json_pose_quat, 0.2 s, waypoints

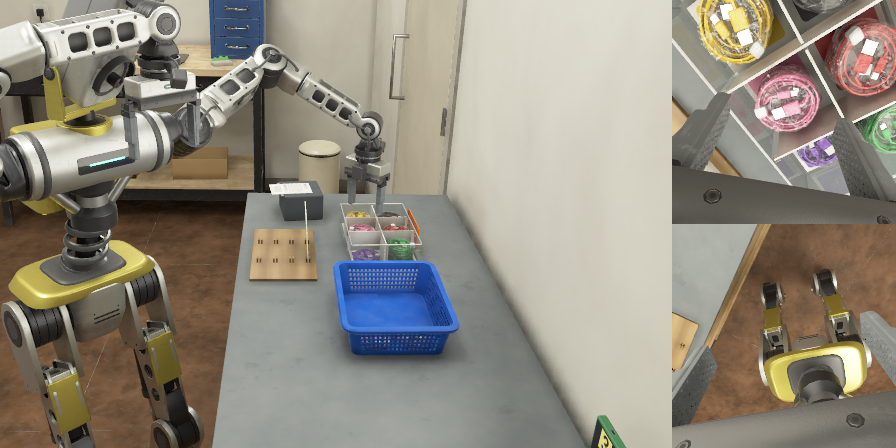R 278 22 419, 0 0 -100, 0 -100 0, 110. L 203 657 110, 0 0 -100, 100 9 0, 77. Base. Camera 1290 -627 805, -62 67 -41, 72 69 4
{"right": {"position": [0.278, 0.022, 0.419], "rotation": [0.000, -1.000, 0.000, 0.000], "gripper": 0.110}, "left": {"position": [0.203, 0.657, 0.110], "rotation": [0.003, -0.676, -0.737, 0.001], "gripper": 0.077}, "base": [0.000, 0.000, 0.000]}

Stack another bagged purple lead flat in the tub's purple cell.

{"left": {"position": [0.246, 0.626, 0.109], "rotation": [0.001, -0.676, -0.737, 0.001]}}
